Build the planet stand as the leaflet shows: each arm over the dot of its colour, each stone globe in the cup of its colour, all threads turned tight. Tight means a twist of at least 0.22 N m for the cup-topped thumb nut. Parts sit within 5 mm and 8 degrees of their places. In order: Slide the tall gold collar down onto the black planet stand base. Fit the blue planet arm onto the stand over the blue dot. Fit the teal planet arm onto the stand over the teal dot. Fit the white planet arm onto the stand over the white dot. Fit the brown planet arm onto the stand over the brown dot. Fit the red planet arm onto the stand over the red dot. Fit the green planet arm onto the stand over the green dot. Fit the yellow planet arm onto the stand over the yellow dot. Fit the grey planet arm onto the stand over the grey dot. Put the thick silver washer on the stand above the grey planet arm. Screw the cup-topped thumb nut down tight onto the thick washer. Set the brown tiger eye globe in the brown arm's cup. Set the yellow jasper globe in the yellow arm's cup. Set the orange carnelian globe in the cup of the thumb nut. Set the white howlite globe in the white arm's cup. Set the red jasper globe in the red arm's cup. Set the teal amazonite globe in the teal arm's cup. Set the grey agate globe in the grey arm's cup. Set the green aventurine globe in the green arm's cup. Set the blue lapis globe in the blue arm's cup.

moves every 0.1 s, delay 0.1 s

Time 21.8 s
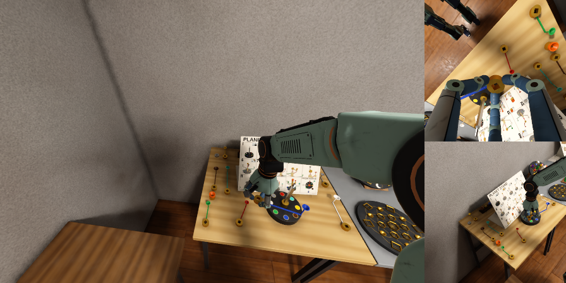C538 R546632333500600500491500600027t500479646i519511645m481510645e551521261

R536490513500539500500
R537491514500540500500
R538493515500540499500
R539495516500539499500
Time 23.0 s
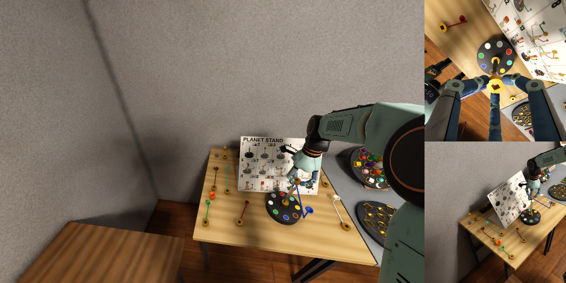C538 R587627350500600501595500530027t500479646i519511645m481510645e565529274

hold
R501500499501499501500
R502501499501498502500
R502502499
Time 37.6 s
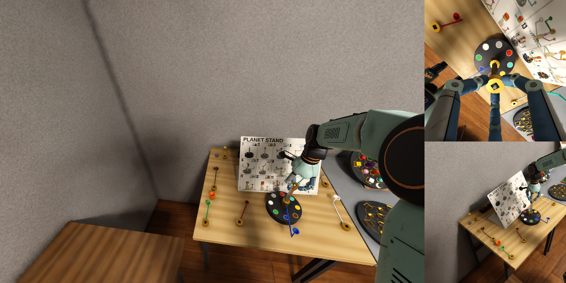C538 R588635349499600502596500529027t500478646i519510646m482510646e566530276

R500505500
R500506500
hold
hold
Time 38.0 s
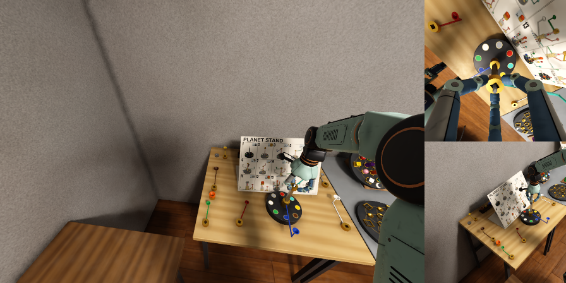C538 R588638349499600502596500529027t500478646i519510646m481510645e566531277

R500500500
hold
R500501500t500507497i492495496m507496497
R500511500t500506497i493496496m505497498
R500525500t500505498i494496497m504498499
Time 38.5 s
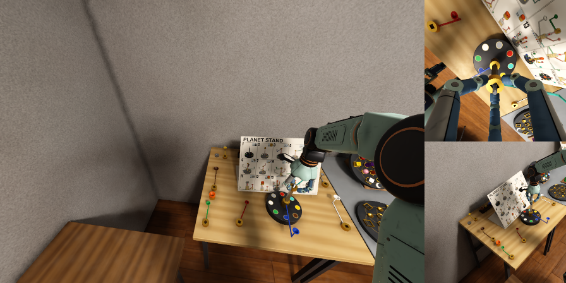C538 R587638349499600502596500529027t500478646i519510646m481510645e566531277

R500533500501500499500t500504498i495496497
R500534500t500505498i494496497m505497498
R500524501495500501500
R500512502487500503500
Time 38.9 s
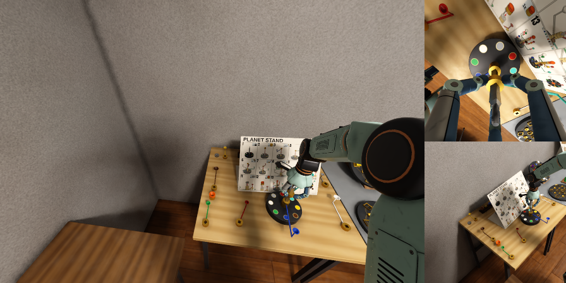C538 R587651349500600503596499529028t500478645i519510645m481510646e568535282

R501506503483500504500t500506498i493495497m507496497
R501505503483500504500
R501505504483500503500
R501505504483500503500
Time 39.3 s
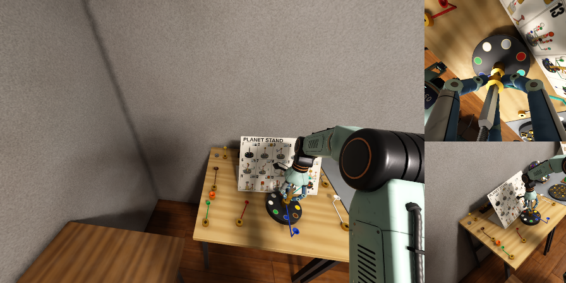C538 R587655350495598481596511528028t500478646i519510645m481510646e570546292

R501506504483500503500t500507497i493497498
R501507504483500503500i494499498m508497497
R501509503488500503500
R501510501
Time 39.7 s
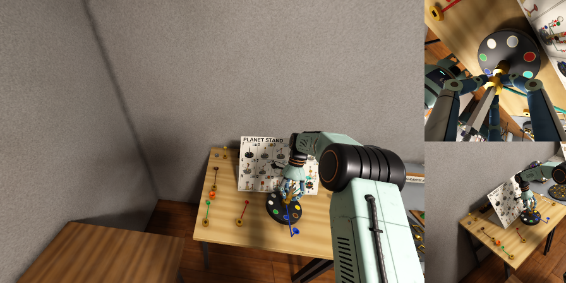C538 R588657351490590457595522524029t500477646i518508645m479510647e573563303

R501508500
R501507500m511496496
R501505500
Rm511495495
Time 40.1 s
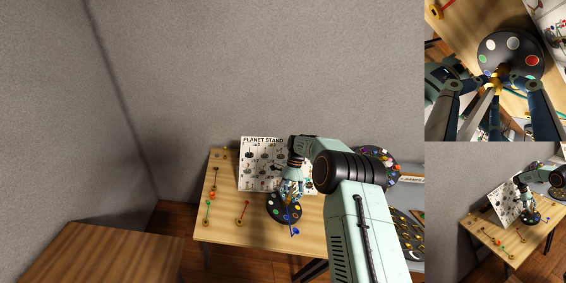C538 R588660351489588453594524522029t500477646i518509645m479511647e574568305

Rt500508497m512494495
Ri494500499
R500500500t500509497
hold
hold
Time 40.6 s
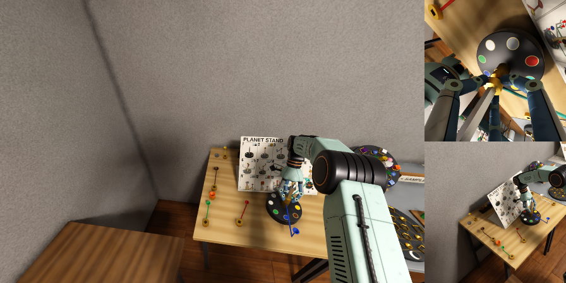C538 R587660351489588453594524522028t500478646i518509644m479511647e574568305

Rm512493494
hold
Rt500504498i497500499m506496497
Rt500499500i501500500m500501500
Rt500498500i502501500m498501500
Rt500496500i504502500m496502500
Rt500494500i507505501m494504500
Rt500493500i509507502m496503500
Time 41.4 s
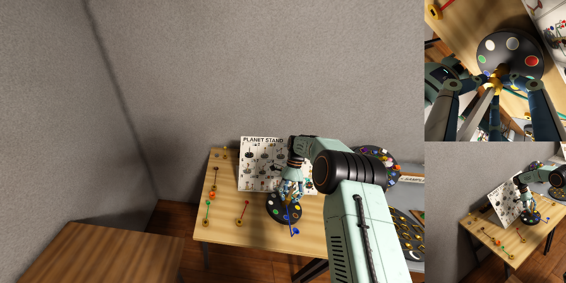C538 R588660351489588453594524523032t500475646i519509644m477512647e573568305

Rt500496500
Ri503503502
hold
Rt500500501
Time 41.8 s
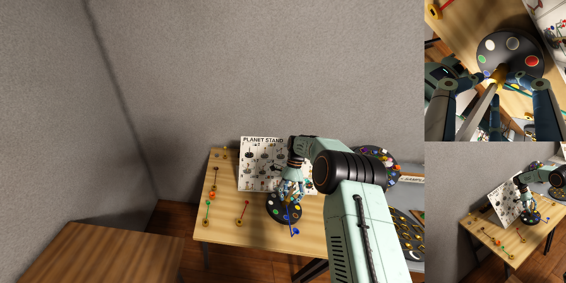C538 R588661351489588453594524523046t500469646i527516646m473515647e573568305

R500493500
R501482500
R501470500501501499500
R500460500503503497500
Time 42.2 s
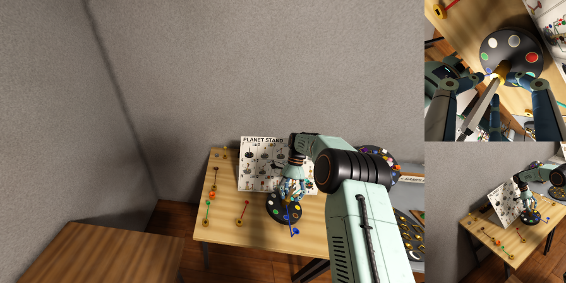C538 R588655351489588453594524522046t500469647i527516647m473515647e573566304

R501453499505506496500
R502450497506509495500
R506453496505510494500
R510460494505510494500
